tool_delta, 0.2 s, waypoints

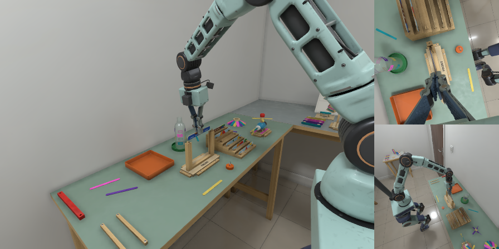R 37 304 760, 11 98 13, 75 0 -66, 1. Base. Camera 476, -1 35 94, 100 4 0

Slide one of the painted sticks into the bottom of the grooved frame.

R505502503499500501499 B500500500
